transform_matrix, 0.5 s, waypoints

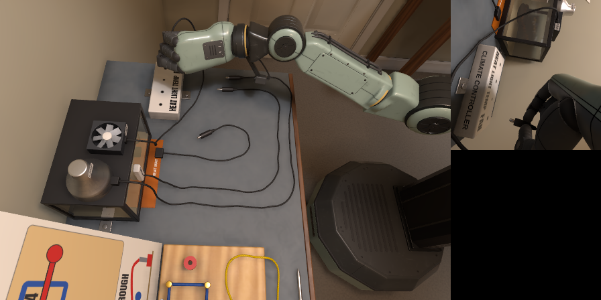R 888 -218 928, 66 -61 -43, 73 67 17, 0, tips 23 42 128, 25 66 131, 8 54 76, -14 51 67. Camera 795 263 1423, -7 -42 -90, -100 -1 8
matrix: -0.187 0.725 0.663 0.888 0.427 0.667 -0.610 -0.218 -0.885 0.169 -0.434 0.928; gripper: 0.000; thumb: 0.023 0.042 0.128; index: 0.025 0.066 0.131; middle: 0.008 0.054 0.076; ring: -0.014 0.051 0.067

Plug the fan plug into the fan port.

matrix: -0.242 0.653 0.718 0.908 0.285 0.755 -0.590 -0.223 -0.927 0.062 -0.369 0.907; thumb: 0.024 0.050 0.124; index: 0.026 0.059 0.127; ring: -0.014 0.052 0.068
